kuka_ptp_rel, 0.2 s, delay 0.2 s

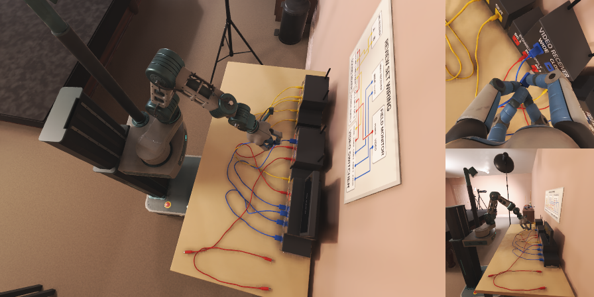R joints -70 86 16 116 -9 19 76, 580 76 135, 50 1 -87, 6 -100 2, 1, tips 0 -10 158, 31 0 158, 0 10 158, 8 0 142. Torso joints 574. Base. Camera 506 -336 1064, -13 36 -92, 99 11 -10

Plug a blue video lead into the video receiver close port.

PTP_REL {A1 0.99, A2 -1.01, A3 3.46, A4 -1.17, A5 0.45, A6 -3.88, A7 1.50}
GRIP(0.0)
